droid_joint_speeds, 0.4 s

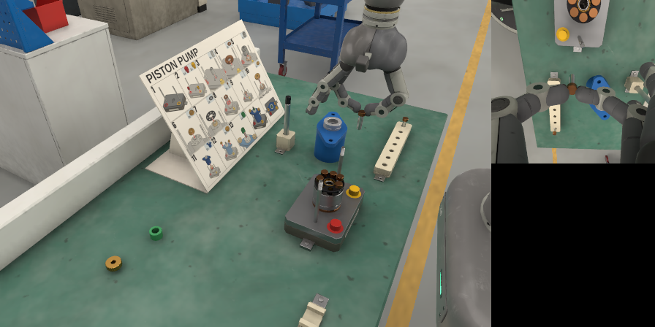R joints 91 12 44 129 -26 50 -43, 312 -303 213, 0 -1 -100, 99 -15 0, 7, tips 0 -17 158, 30 95 176, 0 13 160, -30 94 177. Torso joints 841. Base. Camera 270 418 609, 30 -73 -61, -93 -37 -1

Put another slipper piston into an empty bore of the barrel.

[-0.35, -0.12, 0.15, 0.29, 0.10, -0.23, 0.58, 1.00, 0.000, 0.000, 0.000, 0.000, 0.000, 0.000, 0.000, 0.000, 0.000, 0.000, 0.000, 0.000, 0.000, 0.000, 0.000, 0.000]
